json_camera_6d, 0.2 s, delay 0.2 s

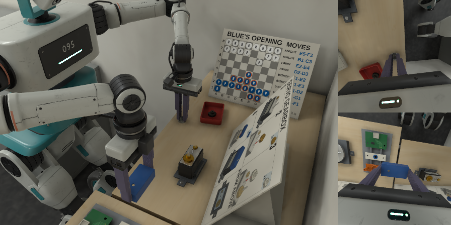R -76 168 732, 2 79 61, 46 -55 70, 89. L 49 14 1123, 2 79 61, -90 -24 35, 13. Camera 720, -2 -79 -61
{"right": {"position": [-0.076, 0.168, 0.732], "rotation": [-0.886, -0.267, 0.378, 0.463, -0.549, 0.696], "gripper": 0.089}, "left": {"position": [0.049, 0.014, 1.123], "rotation": [-0.427, 0.559, -0.711, -0.904, -0.245, 0.350], "gripper": 0.013}}

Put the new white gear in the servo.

{"right": {"position": [-0.076, 0.168, 0.731], "rotation": [-0.887, -0.267, 0.378, 0.462, -0.549, 0.696], "gripper": 0.079}, "left": {"position": [0.048, -0.012, 1.103], "rotation": [-0.426, 0.558, -0.712, -0.904, -0.244, 0.350], "gripper": 0.000}}
